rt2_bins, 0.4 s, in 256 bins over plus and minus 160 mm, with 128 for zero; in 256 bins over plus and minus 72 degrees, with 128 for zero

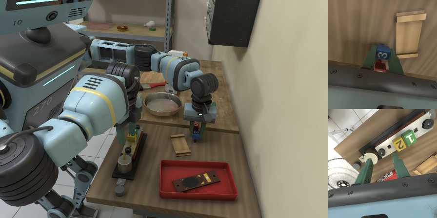R 445 -98 111, 0 0 -100, 26 96 0, 44. L 659 62 41, 0 0 -100, -100 -8 0, 27. Base. Camera 655 -587 563, -16 82 -55, 97 22 4

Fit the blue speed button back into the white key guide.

0 135 55 123 129 129 156 152 128 128 128 128 128 128 203 128 128 128
